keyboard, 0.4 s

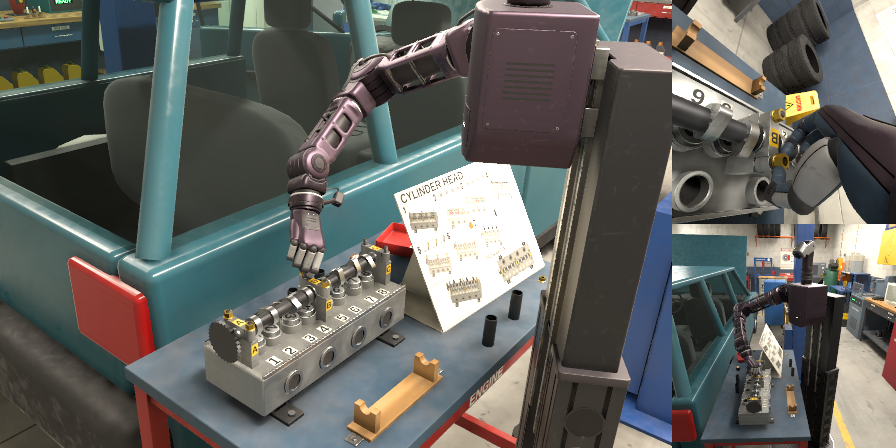R -52 584 1057, -29 95 -11, 34 -1 -94, 6, tips 14 24 90, 15 48 93, 5 37 57, -8 34 51, -18 34 46. Base. Camera 1559, 1 41 91, 100 -2 0

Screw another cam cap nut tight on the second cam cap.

> a1 w12 thumb 0 3 0 index -1 5 0 middle 0 0 3 ring 0 0 2
